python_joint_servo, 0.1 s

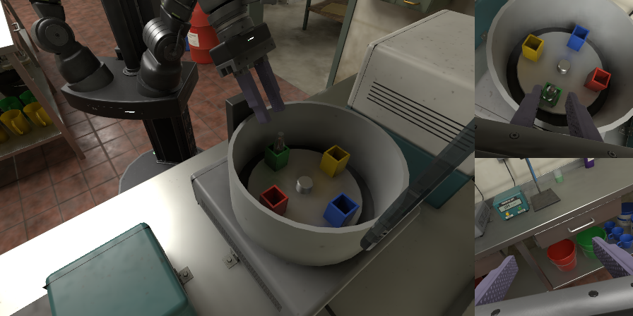R joints 31 -32 -22 146 50 63 64, 346 -267 1078, 72 57 -40, 57 -81 -12, 110. L joints -45 -17 -55 100 -62 65 59, 441 561 1138, 31 47 -83, 86 -51 3, 36. Torso joints 539. Camera 838 570 1445, -65 -13 -75, -16 99 -3
right.servo_j([0.549, -0.552, -0.387, 2.551, 0.868, 1.103, 1.125])
right.gripper.move(0.110)
left.servo_j([-0.779, -0.299, -0.961, 1.750, -1.074, 1.135, 1.023])
left.gripper.move(0.036)
torso.move(0.539)

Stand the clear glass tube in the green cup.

left.servo_j([-0.709, -0.439, -0.766, 1.804, -1.160, 1.197, 1.071])
